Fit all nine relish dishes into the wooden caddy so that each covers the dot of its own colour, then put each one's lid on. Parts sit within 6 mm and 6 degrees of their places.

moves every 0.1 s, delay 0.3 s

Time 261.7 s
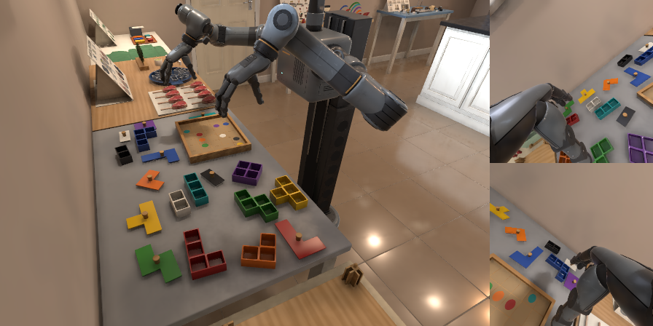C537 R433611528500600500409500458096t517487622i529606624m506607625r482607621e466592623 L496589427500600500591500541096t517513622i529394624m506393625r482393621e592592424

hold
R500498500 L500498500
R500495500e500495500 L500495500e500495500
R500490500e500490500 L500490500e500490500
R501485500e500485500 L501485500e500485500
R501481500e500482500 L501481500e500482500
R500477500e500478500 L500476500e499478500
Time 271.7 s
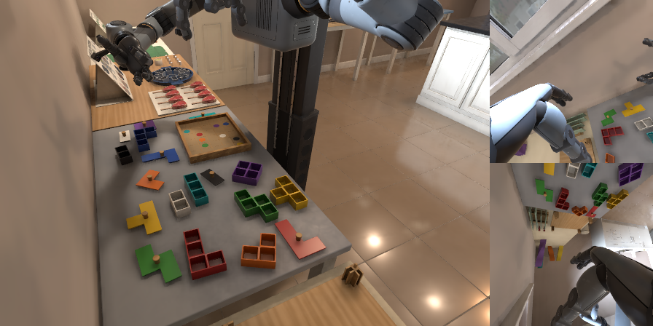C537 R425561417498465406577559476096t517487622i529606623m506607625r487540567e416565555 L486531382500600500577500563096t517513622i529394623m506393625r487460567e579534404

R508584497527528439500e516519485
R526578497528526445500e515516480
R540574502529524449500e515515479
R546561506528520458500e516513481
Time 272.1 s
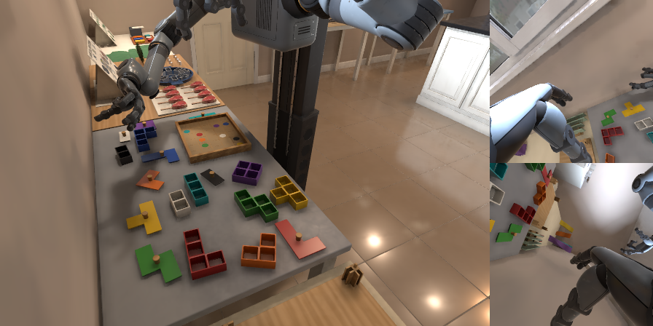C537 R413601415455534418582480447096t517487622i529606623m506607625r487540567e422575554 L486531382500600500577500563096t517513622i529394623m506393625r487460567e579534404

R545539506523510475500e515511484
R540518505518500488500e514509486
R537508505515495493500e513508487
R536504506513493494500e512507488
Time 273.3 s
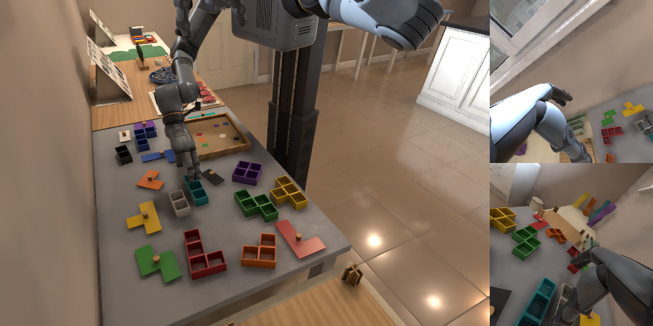C537 R457641423502600491542491410096t517487622i529606623m506607625r487540567e439587537 L486531382500600500577500563096t517513622i529394623m506393625r487460567e579534404

hold
hold
R499507500t500502501i500499501m500498500
R500516500t500507502i499493501m500493500
R500528500t500511502i499489501m500488500
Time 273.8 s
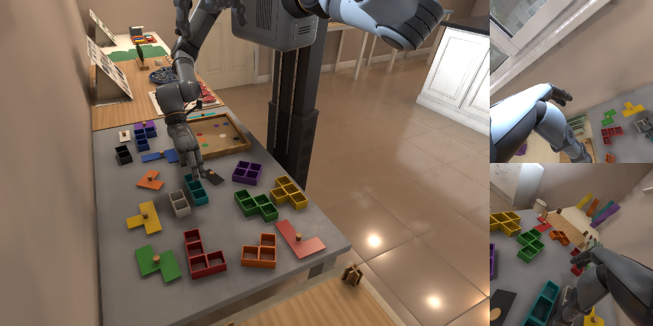C537 R459640424503600493544492410096t517487622i529606623m506607625r487540567e439587537 L486531382500600500577500563096t517513622i529394623m506393625r487460567e579534404

R500534500t500511501i499486501m500488500
R500531500t500512500i499488500m500488500
R500523500t500510500i499489500m500488500
R500513500t500510500i499490500m500488500
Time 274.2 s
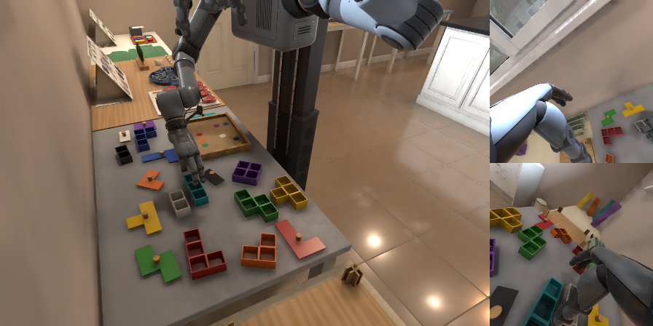C537 R459649424503600493544493410085t517496624i528596625m506597625r487540567e442588535 L486531382500600500577500563096t517513622i529394623m506393625r487460567e579534404

R500505501t500511500i499489500m500488500
Rt500510500i499489500m500488500
R500500500t500509500i499488500m500488500
Rt500509500i499487500m500488500
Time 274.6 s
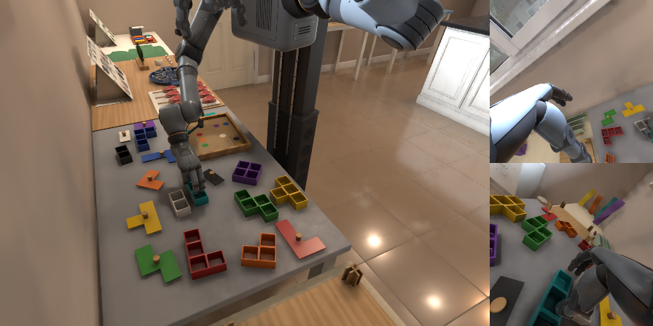C537 R459658424503600493544493410057t517509624i527582625m506582625r487540567e444589534 L486531382500600500577500563096t517513622i529394623m506393625r487460567e579534404

Rt500510500i499494500m500493500
Rt500511500i499494500m500495500
Rt500503499i500496499m500497499r500500499
Rt501512496i499491497m500491497r500500497
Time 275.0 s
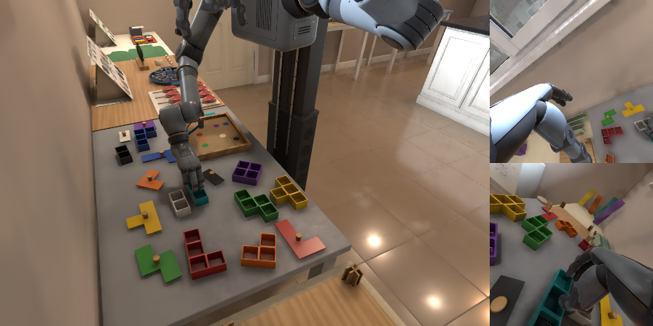C537 R459658424503600493544492410030t517521624i525566625m506567625r487540567e444589534 L486531382500600500577500563096t517513622i529394623m506393625r487460567e579534404

Rt500503500i500499500m500498500r500500499
R500501501t500507499i500498500m500498500
R502504501t499496501i500504501m500503501r500500502
R503508502t499498501m500502501r500500501
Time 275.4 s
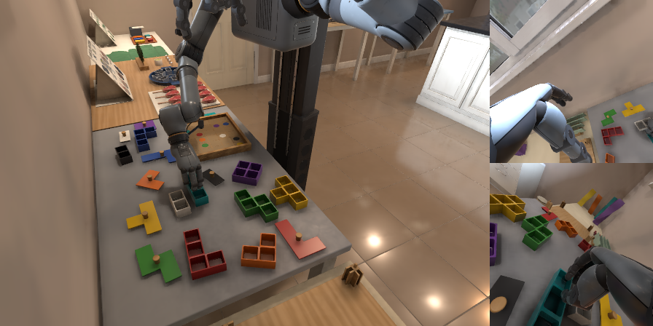C537 R459658424503600493544492410016t517529623i525560624m506562624r487540566e444589534 L486531382500600500577500563096t517513622i529394623m506393625r487460567e579534404

R503511502
R502513502
R501512501
R500511500
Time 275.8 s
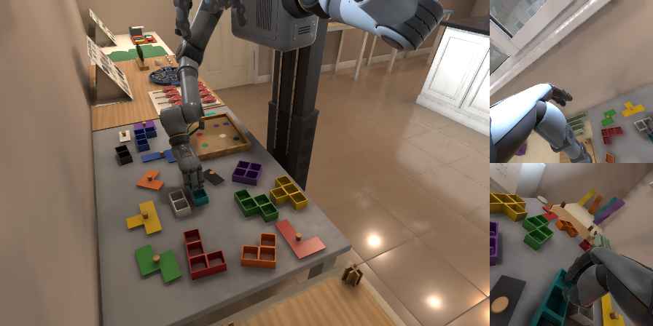C537 R460660424503600493544492410015t517531623i525562624m506562624r487540567e445590534 L486531382500600500577500563096t517513622i529394623m506393625r487460567e579534404

R500507500
R500504500
hold
hold
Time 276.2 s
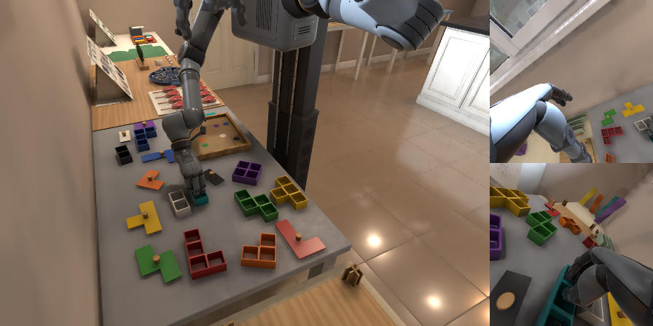C537 R460665424503600493544492410016t517531624i525563624m506563625r487540567e446590532 L486531382500600500577500563096t517513622i529394623m506393625r487460567e579534404

hold
Rt500506500i500496500m500495500 Lt500495502i499505501m500506500
Lt500489502i499511501m500511500
Rt500506500i500496500m500494500 Lt500489502i499511501m500512500
Rt500506500i500495500m500494500 Lt500490500i499512500m500512500
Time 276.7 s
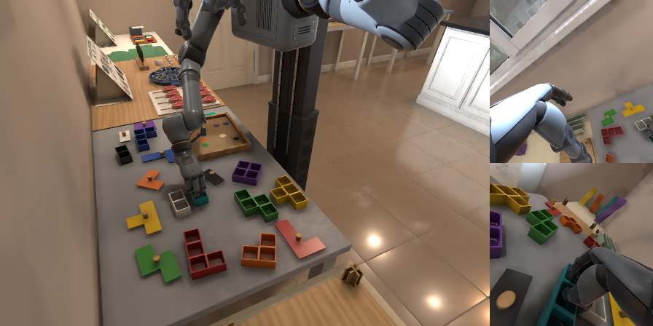C537 R461666424503600493544492410014t517532624i525562624m506562625r487540567e446590532 L486531382500600500577500563096t517512622i529396624m506395625r487460567e579534404

Rt500506500m500494500 Lt500490500i499511500m500512500
Rt500500499i500495500m500500499 Lt500491500i499511500m500512500
R499501500501500499500t501504499i500499500m500497499 Lt500489500i499511500m500512500
Rt502517494i500494497m500491495r500500499 Lt500490500i499511500m500512500
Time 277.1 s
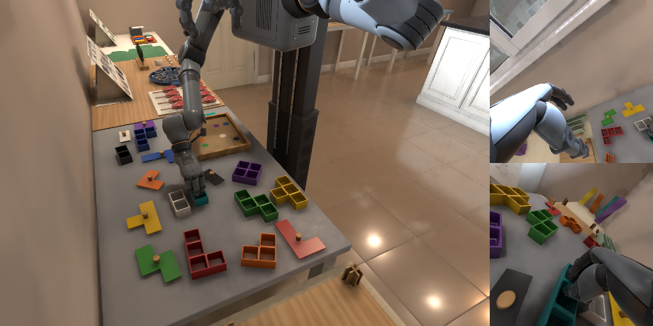C537 R461666424503600493544492410003t516537625i524557625m506556626r487540567e446590532 L486531382500600500577500563070t517498624i527412625m506411625r487460567e579534404

R500500500500500500500t504529488i499488495m500486493r500500497 Lt500491500i499512500m500512500
Rt505536482i499484492m500482490 Lt500491500i499512500m500512500
Rt505534483r500500497 Lt500491500i499511500m500511500
Rr500500497 Lt500490500i499506500m500505500
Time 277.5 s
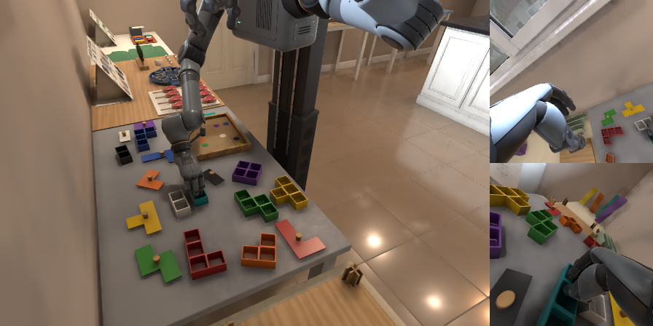C537 R460666424504600494544493410001t516538624i524556625m506555625r487540566e446590532 L486531382500600500577500563046t517487624i526424625m506424625r487460567e579534404

Rr500500497 Lt500489500i500504500m500504500
Rr500500497 Lt500492498i500506498m500505498r500500499
Lt500499500i500501500m500502500
Rr500501497 Lt500497500i500501500m500501500
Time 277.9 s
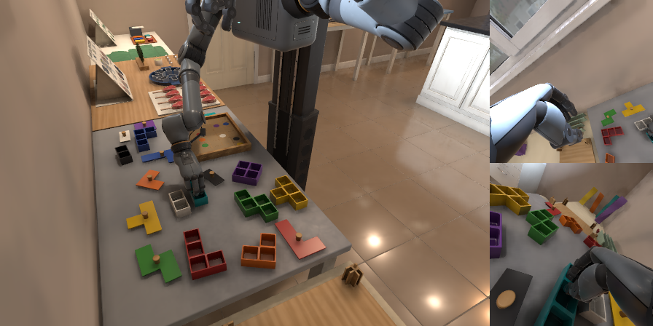C537 R460666425504600494544493410000t516539624i524556624m506555625r487540562e446590532 L486531382500600500577500563023t517476624i525436625m506435625r487460567e579534404

R500497500 L500505499t501488497i500504499m500504499r500499498
R500492500 L499515498500501500500t500498500i500499500m500499500r500500501
R500485500r500501499 L498529495499503501500r500500501
R500478500 L496544491499504501500
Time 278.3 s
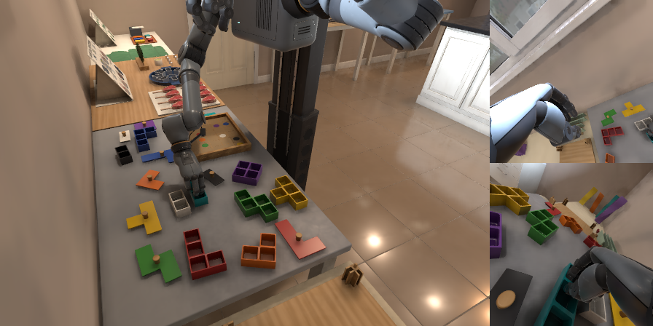C537 R460666424504600494544493410000t516539624i524556624m506555625r487541558e446590532 L486531382500600500577500563014t517470624i525439625m506439624r487460566e579534404

R499472505 L495555489500504501500
R497468514 L495560489500505501500
R493470528 L495562489499505501500
R490477544 L495562489499505501500
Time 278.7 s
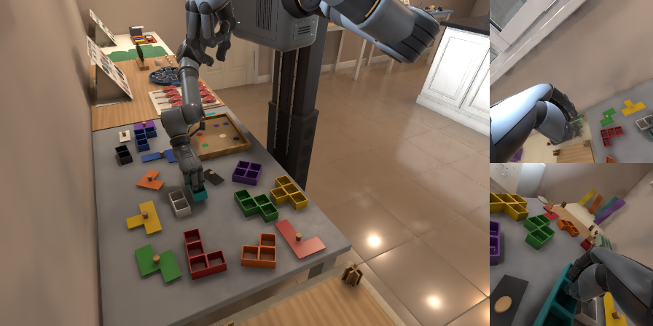C537 R460657425504600493544492410000t516539624i524556624m506555625r487542557e443589536 L484549378499600499580501559014t517468624i525438625m506438624r487460567e583544407

R487486555500501499500 L494562490499505501500
R486494559 L494562490499505501500
R486499560500501499500 L495562489499505501500
R486501559500501500500 L495562487499505501500
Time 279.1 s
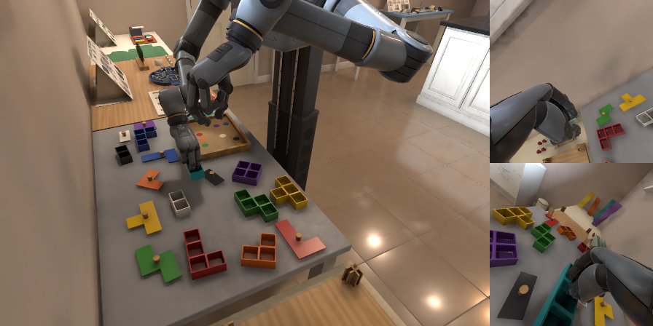C537 R457647439503600493543492410000t516539624i524556624m506555625r487542557e439590548 L482572373498600499584502554015t517469624i525437625m506437624r487460567e585553411

R487501559500501500500 L495562487499505501500
R486501560 L495562487499505501500
R486501560500501499500 L495562488499505501500
R486501560 L495562488499505501500
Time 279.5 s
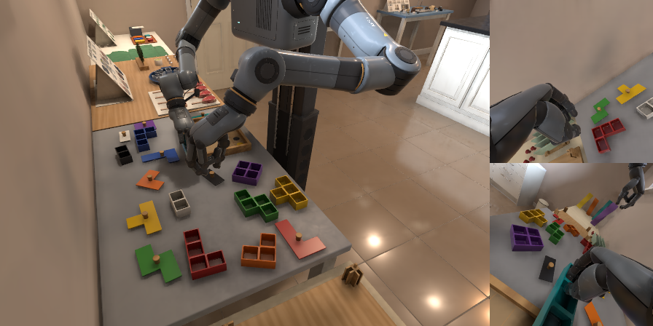C537 R450646464504600492541491409000t516539624i524556624m506555625r487542557e436586574 L480599369497600499588504547015t517469624i525437625m506437624r487460567e585562415

R485501559500501500500 L495562488499505501500
R485501559500501500500 L495562487499505502500
R487502555 L495558487499505502500
R488504548501501500500 L495552489499504501500
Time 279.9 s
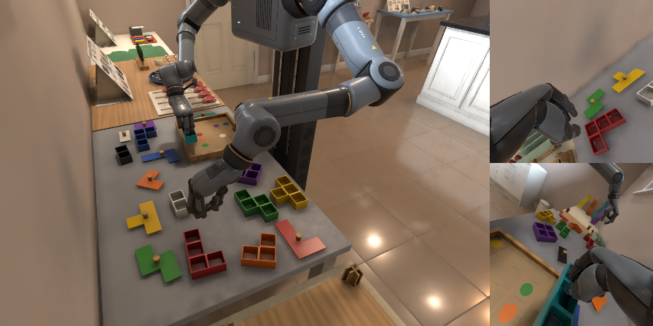C537 R444646490504599491540490409000t516539624i524556624m506555625r487542557e436572596 L478626363495600499592505540015t517469624i525437625m506437624r487460567e580571418

R490508538 L496542491499503501500
R493511526500501499500 L497530493499502501500
R496510514 L498518495499501501500
R499505506 L499508498
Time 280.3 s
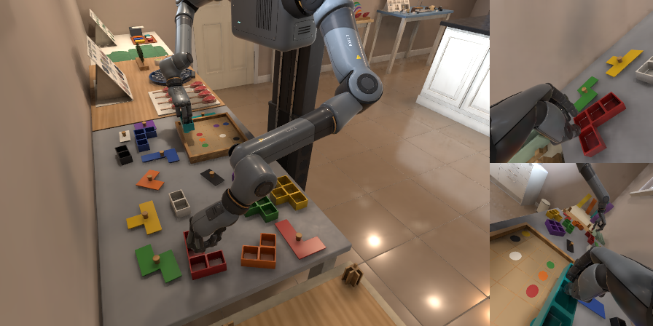C537 R439648512504599491538490408000t516539624i524556624m506555625r487542557e435552609 L476651359494600498594506533015t517469624i525437625m506437624r487460567e569577419

R500502502 L500503499
hold
hold
hold
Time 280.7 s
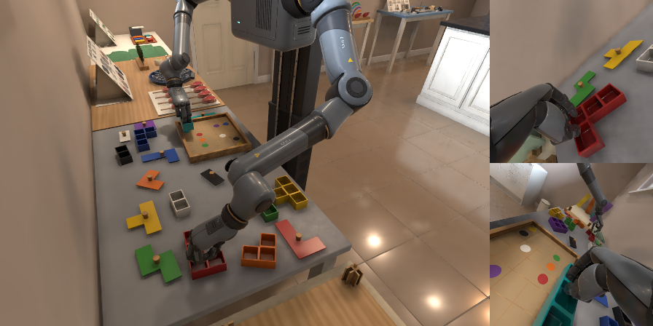C537 R437651518505599490538489408000t516539624i524556624m506555625r487542557e434548611 L475658357493600498594508532015t517469624i525437625m506437624r487460567e564579419

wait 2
R502502499503497502500 L500503501
R502504499505494504500 L499507502501500501500
R501506499504495503500 L498510502
R500508500 L498511500
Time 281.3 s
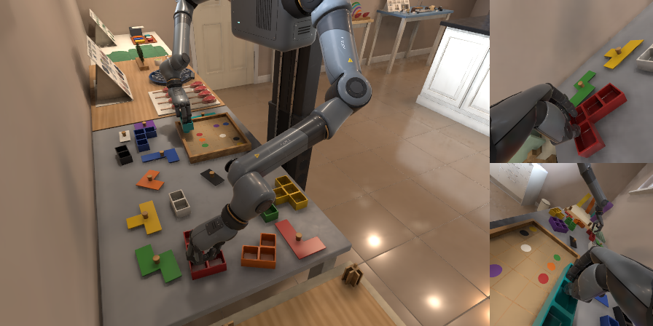C537 R437651518505599491538490408000t516539624i524556624m506555625r487542557e434549610 L475658357493600497594508532015t517469624i525437625m506437624r487460567e563580419

R500509501 L499511500
R500509500 L500510501
R500509500 L501507501
R500510500 L501504500
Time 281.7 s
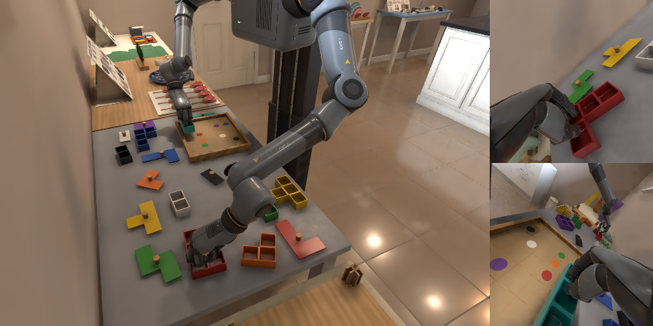C537 R437654518502600496544495410000t516539624i524556624m506555625r487542557e434552609 L474662358492600498594508532015t517469624i525437625m506437624r487460567e561581420

R499510501
R497508501
R497506501
R498504501
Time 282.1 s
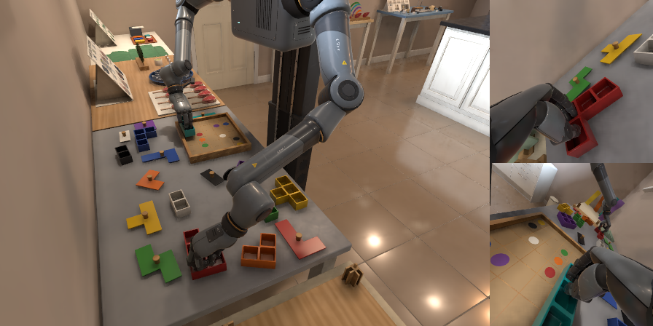C537 R437659518502600496544495410000t516539624i524556624m506555625r487542557e435556608 L474665358492600498594508532015t517469624i525437625m506437624r487460567e559581420

hold
R500500500
hold
hold
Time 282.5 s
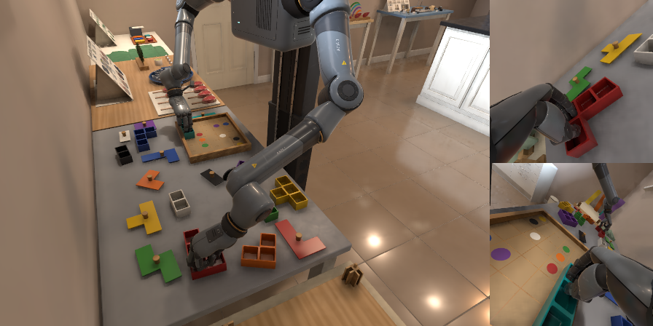C537 R437661518502600496544495410000t516539624i524556624m506555625r487542557e435557607 L474665358492600498594508532015t517469624i525437625m506437624r487460567e559581420

Rt504526489i499487495m500487494r500501499 Lt500497500i500503500m500502500
Rt501509497i500496498m500495498r500501500 Lt500495500i500505500m500504500
Rt500499500i500501500m500501500r500499500 Lt500495500i500505500m500505500
Rt500499500i500501500r500499501 Lt500495500i500505500m500505500
Rt500499500i500502500m500502500 Lt500495500i500505500m500505500
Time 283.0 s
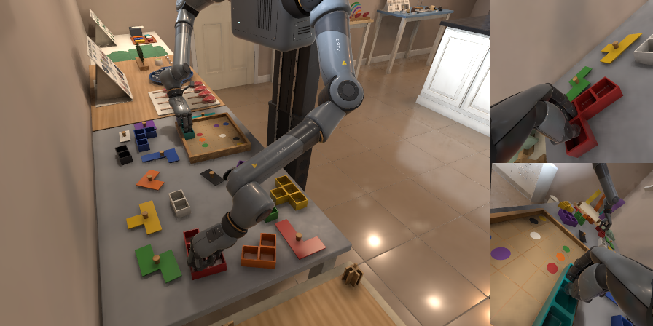C537 R436661518502600496544495410001t516539624i524556624m506555625r486543557e435557607 L474665358492600498594508532010t517466624i525440625m506439624r487460567e559581420

Rt500498500i500502500m500502500 Lt500500499i499506500m500505500
Rt500494499i501505500m500506499r500500501 Lt501493497i500504498m500503498
Rt500494499i501505500r500499505 Lt502480492i499509495m500507495r500500497
Ri500503500r500498506 Lt504468485i499513493m500511493
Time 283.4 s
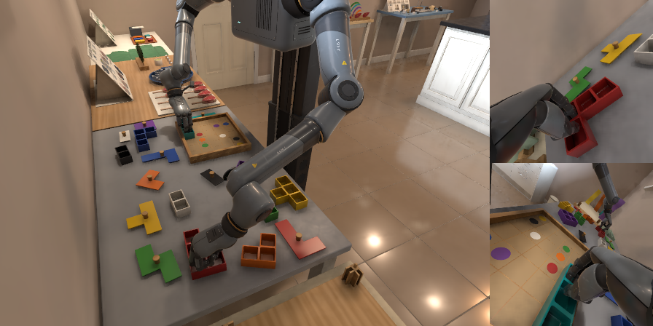C537 R436661518502600496544495410005t516536624i525558624m506557625r487542557e435557607 L474665358492600498594508532003t517463624i524444625m506444625r487460567e559581420

Rt500499500r500499506 Lt505468484i499515493m500513493r500500497
Rr500500504 L500498500t505469485r500500497
R500496501r500500503 L499494500i499516493r500500497
R500491500 L500488500r500500497
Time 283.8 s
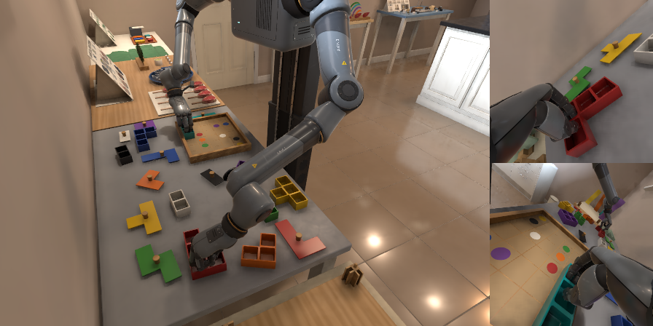C537 R436661518502600496544495410016t516531623i525563624m506563624r487540563e435557607 L474665358492600498594508532000t516461623i524445624m506444624r487460564e559581420

R501485500 L500481500r500500497
R500479499 L500475502
R492473494 L499469512t505471485r500499498
R481471488 L497467525
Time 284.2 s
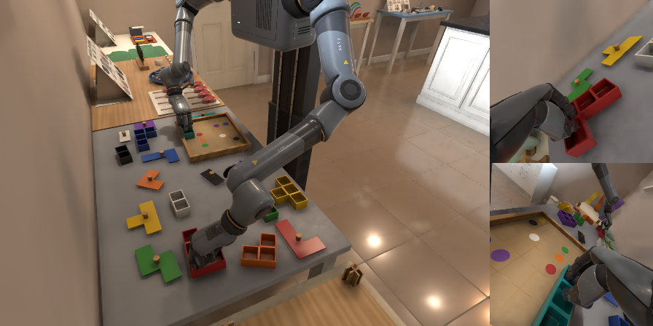C537 R436658518502600496544495410016t516531623i525563624m506563624r487540566e434554608 L474661358492600498594508532000t517461623i524444625m506444624r487460560e562580420

R468477480499498499500 L495475543
R457484472499497499500 L493485557500499500500r500499499
R451491468 L492494564
R450497467500498500500 L491498565
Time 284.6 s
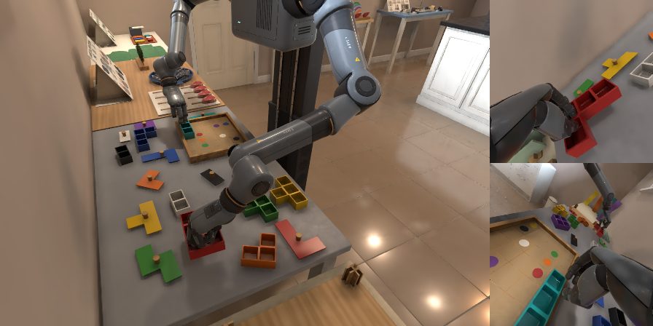C537 R431648514502600496544495410016t516531623i525563624m506563624r487540566e432549608 L473649365492600498594508532000t517461623i524444625m506444624r487459558e569579420

R450499467500497500500 L491500565501500501500
R450499467499497500500 L492501565501499501500
R451500468499498500500 L492501566
R453503470500498500500 L492500566
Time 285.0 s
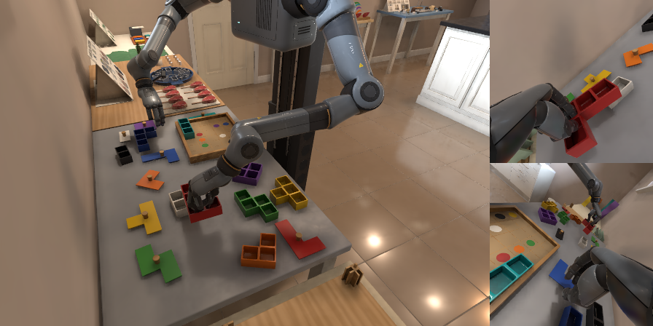C537 R407645499503600495548494413016t516531623i525563624m506563624r487540566e424559593 L469646396491600498594509533000t517460623i524444625m506444624r487458557e579588436

R458508473 L492500566500500500500
R465514477500499501500 L492500565
R474519484499499501500 L493500565500499501500
R483522490 L493500566
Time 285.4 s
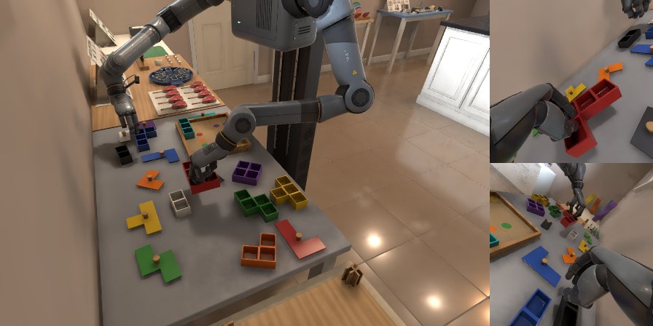C537 R388647485504600494551493414016t516531623i525563624m506563624r487540566e419566572 L466646424491600498593509535000t517460623i524444625m506444624r487458557e579595453

R491520496 L493500566
R496516499500500500500 L493500566
R498510500 L493500566500500500500e495500528
R499505500 L492499565500499500500e494501511
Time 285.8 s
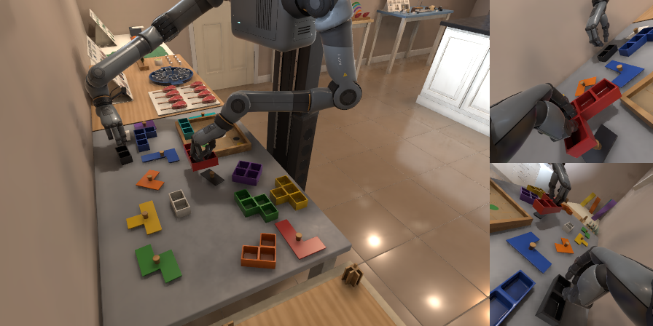C537 R380655479505600494552492415016t516531623i525563624m506563624r487540566e419570557 L462646452490600497593510536000t517460623i524444625m506444624r487458557e578599472

L493499564e491503502
L493500564500500501500t505471486i499518492m500514492r500499499e484505493
L493501564500500501500e480505498
L494501563e480503515
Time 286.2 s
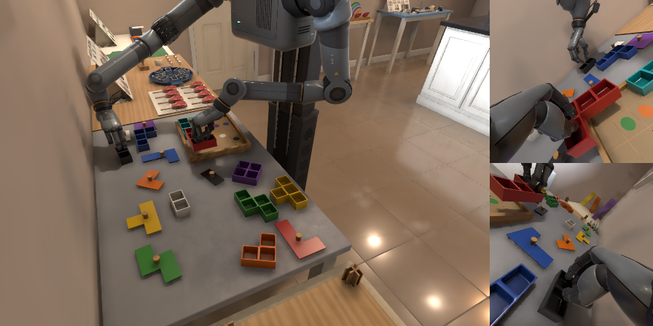C537 R379658480505600493552492415016t516531623i525563624m506563624r487540566e419571553 L459646477491600497592510537000t517460623i524444625m506444624r487458557e576599480

L494502559501499500500e482501525
R500500501 L494504552
L496506538500500501500
L498508524
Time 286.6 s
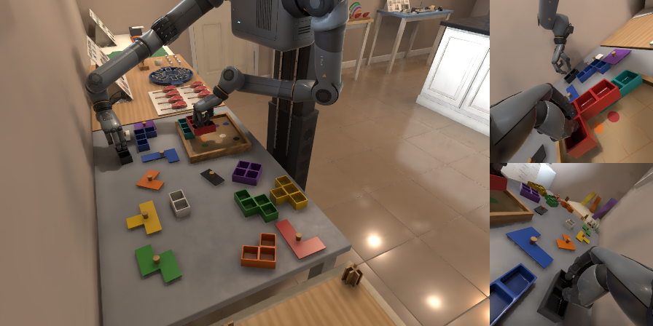C537 R379658479505600494552492415016t516531623i525563624m506563624r487540566e419571553 L456646504490599497592511538000t517461623i524444625m506445624r486457556e568601482

L499507511
R501500499 L500503503
hold
L500500500
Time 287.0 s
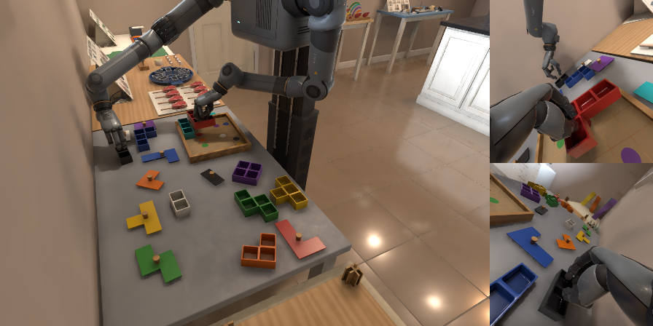C537 R379658480505600493552492415016t516531623i525563624m506563624r487540566e419571553 L454650519490599496592511538000t517461623i524444625m506445624r486457556e562600490

L500500500
hold
hold
R501504499 L502501499504501502500
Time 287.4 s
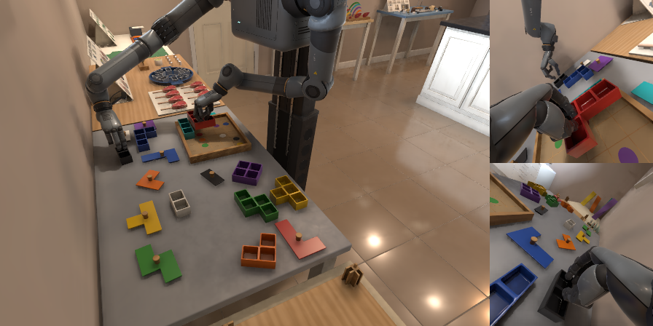C537 R379658480505600494552492415016t516531623i525563624m506563624r487540566e419571553 L454650519489599496592511538000t517461623i524444625m506445624r486457556e562600490

R501508499 L503503499507503504500
R501511499501499500500 L503506499
R500513499 L501507499502501501500
R499514499 L498509499
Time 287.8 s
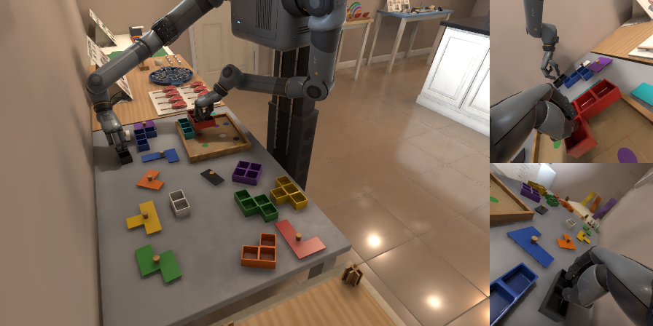C537 R380660480505600494552492415016t516531623i525563624m506563624r487540566e420572552 L454651519487599502592512537000t517461623i524444625m506445624r486457556e564601488

R499512500 L497510498
R500508500 L498510499
R501505500500500501500 L500510500
L500509501
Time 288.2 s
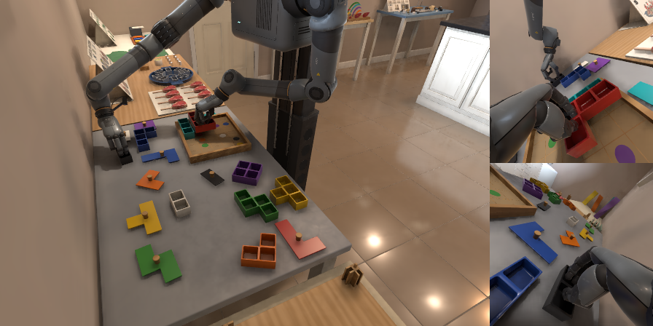C537 R380665479505600494553492416016t516531623i525563624m506563624r487540566e421572546 L454654519486599503592512536000t517461623i524444625m506445624r486457556e564601487

L500508501
L500506501
L500504500
hold
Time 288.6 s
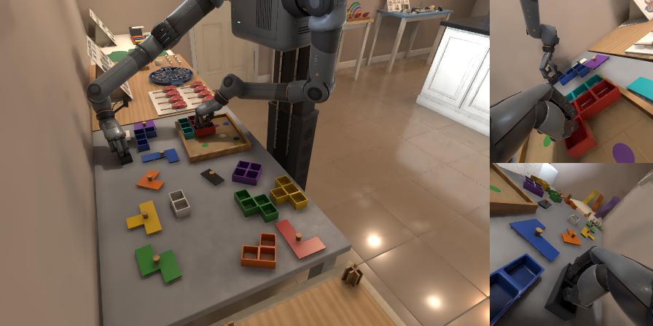C537 R380667479504600494553493416015t516531623i525563624m506563624r487540566e422572543 L454659519486599503592512536000t517461623i524444625m506445624r486457556e562601487

L500500500
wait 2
Rt501504500i500496500m500495500 Lt503485494i499510496m500507497
Lt500501500i500501500m500501500
Rt500504500i500496500m500495500 Li500499500m500499500
